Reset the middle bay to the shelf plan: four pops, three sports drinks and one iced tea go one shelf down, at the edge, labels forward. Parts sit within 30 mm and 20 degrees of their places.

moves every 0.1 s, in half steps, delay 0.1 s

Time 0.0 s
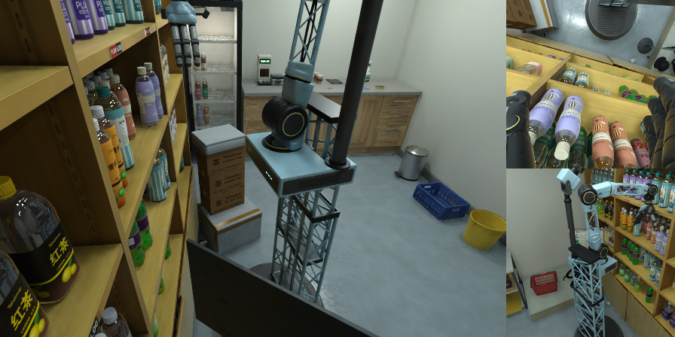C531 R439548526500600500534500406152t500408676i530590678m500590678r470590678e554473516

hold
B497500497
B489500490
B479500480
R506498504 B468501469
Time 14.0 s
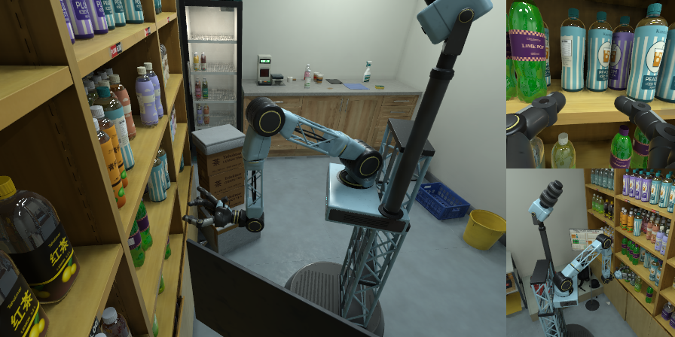C531 R439698482401487503503500600065t500454676i530624657m500543678r470625657e514588483

R448590560500508504500e453604523
R448592556500508504500e459602523
R448590556500506504500e465598523
R450592558502506504500
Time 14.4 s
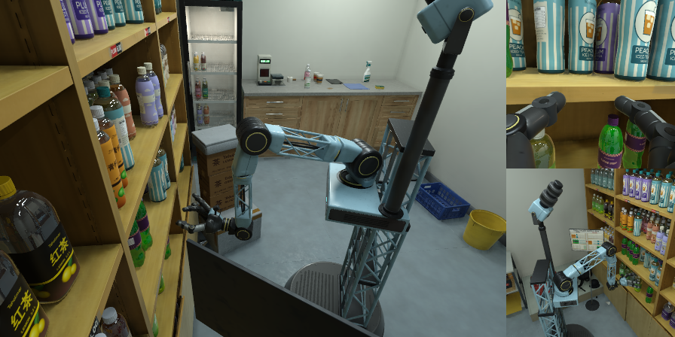C531 R429716494402483508508500600065t500454676i530624657m500543678r470625657e504609487

R450590556502506504500
R452586555500506502500
R454578551500506502500
R465560541500506502500
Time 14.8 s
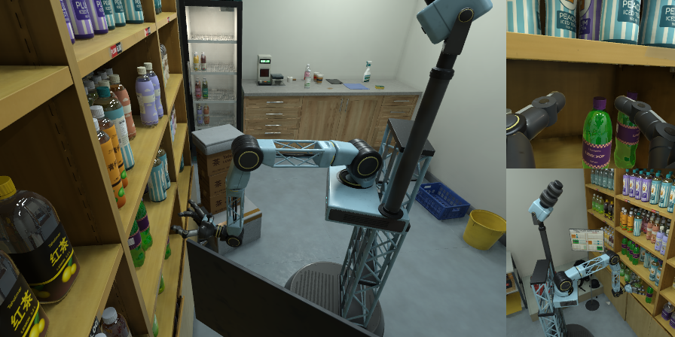C531 R419734505403480512512500599065t500454676i530624657m500543678r470625657e499630493

R475542525
R488520512500502500500
hold
hold
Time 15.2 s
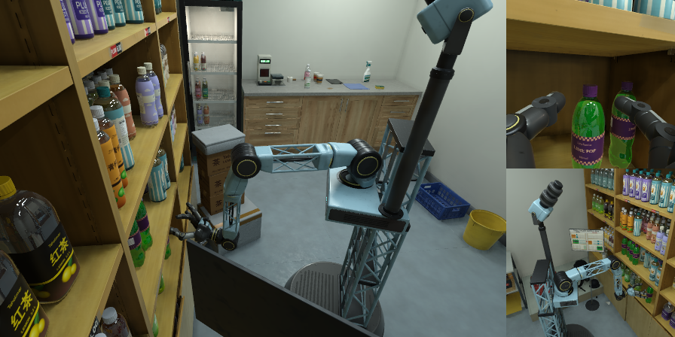C531 R414741510403478514514500599065t500454676i530624657m500543678r470625657e497641497

hold
hold
R486500502500504498500t500504499m500497500
R470500501500506498500t500505499m500495500e500504496
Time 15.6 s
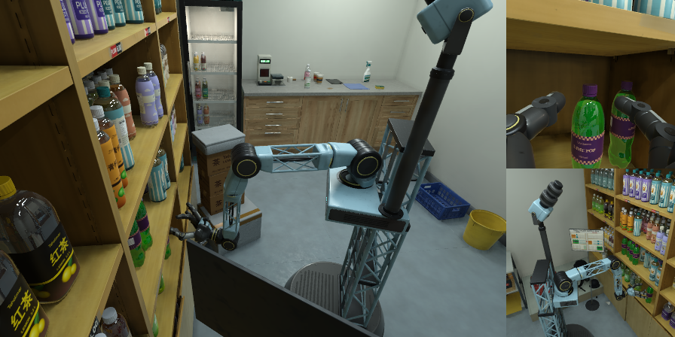C531 R414742510403479514514500599065t500454676i530624657m500543678r470625657e497641497

R448500502500510500500t500505499e500510496
R436502504500512500500t500505500m500495500e500516498
R432500508500510498500t500504500m500495500e498516502
R438498510t500504500m500495500
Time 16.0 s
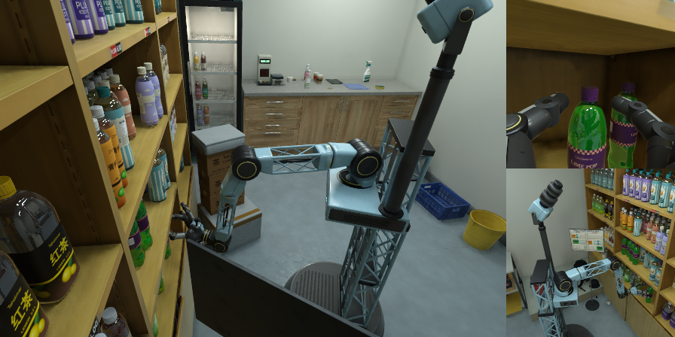C531 R403742511405479521521500598054t500460676i530624657m500537678r470625657e497643497

R450496508500502498500t500504500m500495500
R464500507t500504500m500495500
R480500503t500504500m500496500
Rt500504500m500496500
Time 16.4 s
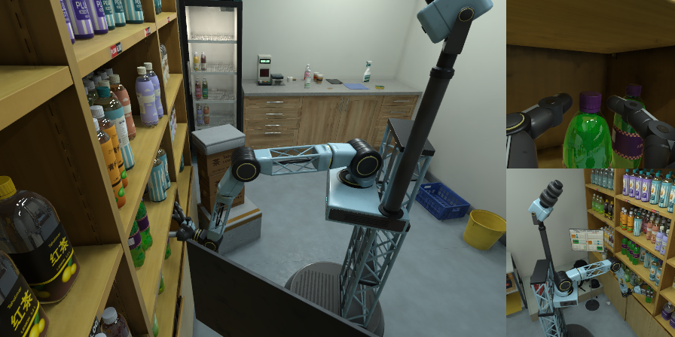C531 R394742513405479522523500597044t500464676i530624657m500531678r470625657e497646498

Rt500504500m500496500
Rt500504500m500496500
Rt500504500m500496500
Rt500504500m500496500
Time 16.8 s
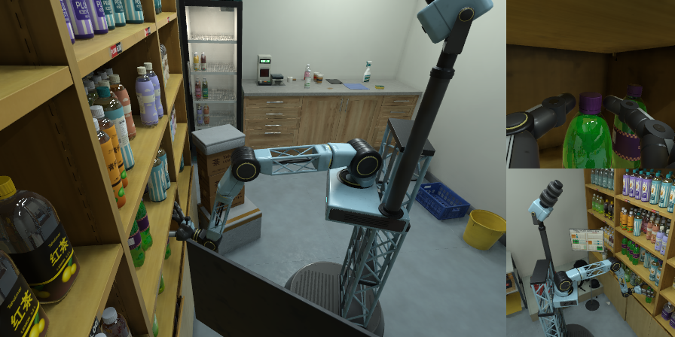C531 R394742513405480522523500597035t500468676i530624657m500527678r470625657e497646498

Rt500504500m500496500
Rt500504500m500496500
Rt500504500m500501500
Rt500504500m500501500
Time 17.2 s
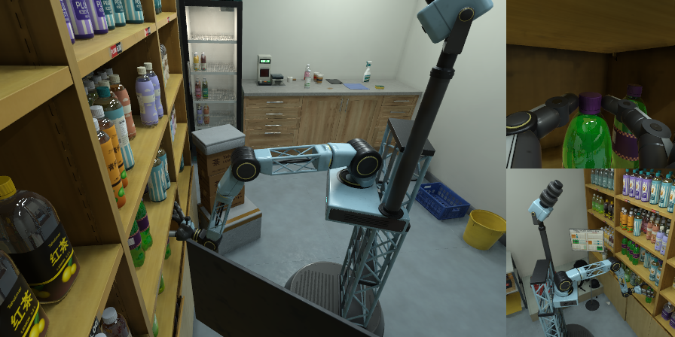C531 R394742513405480522523500597028t500473676i530624657m500524678r470625657e497646498

Rt500507498i500498502m500486495r500497502
Rt500516494i500493506m500471488r500494505
R500496500t500523490m500461481r500493506
R500494500i500492506m500463482r500492506
R500488500t500524490i500492506m500463482r500492506
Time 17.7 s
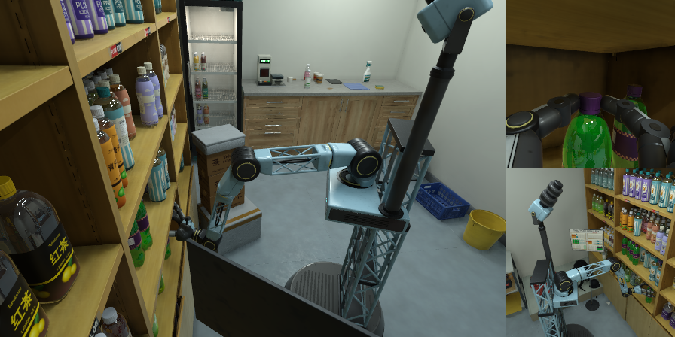C531 R394742513405480522523500597023t500475675i530619662m500522677r470620661e497646499

R500482500i500492506r500492506
Ri500492505r500492505
Ri500492505r500492505
R500492502i500492505r500492505
